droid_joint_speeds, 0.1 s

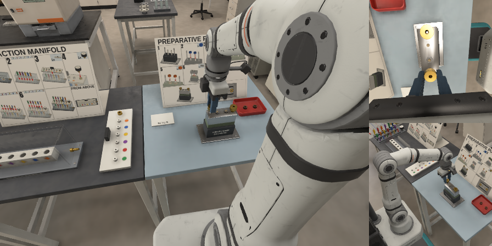R joints 3 1 117 0 62 -95, 447 -20 1003, 0 -1 -100, -100 -5 0, 25. Torso joints 393. Camera 2 139 1423, 67 -9 -74, -14 -99 0

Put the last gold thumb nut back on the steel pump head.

[0.01, 0.04, 0.04, 0.00, -0.08, -0.01, 0.83, 0.000]
